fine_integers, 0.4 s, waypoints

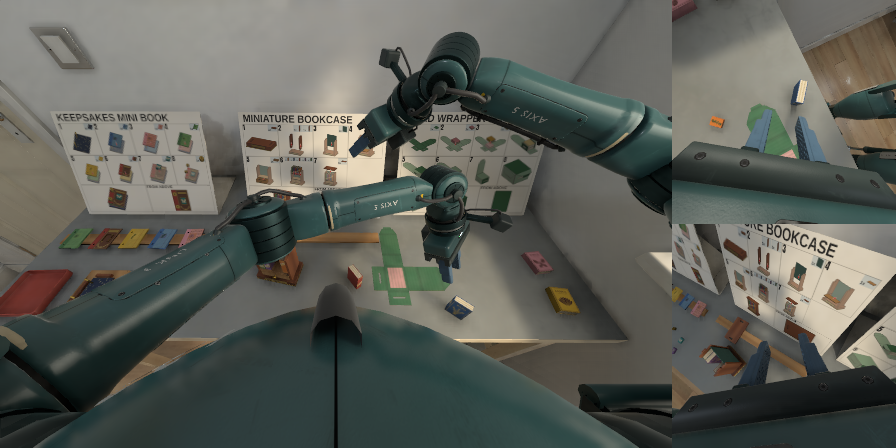R 539 -59 285, 46 41 -79, 66 -75 0, 40. L 345 -250 104, -28 -34 -90, -78 63 0, 34. Base. Head 0 50. Camera 107 0 541, 65 0 -76, 0 -100 0
53893,-5852,28483,-25906,-9734,-8947,4048,34459,-25041,10416,11666,-24550,2689,3400,0,0,0,-1,8683

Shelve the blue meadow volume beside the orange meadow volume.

53893,-5873,28493,-25905,-9733,-8954,4048,30548,-25976,7956,11668,-24552,2691,3400,22,4,-1,-3,8682
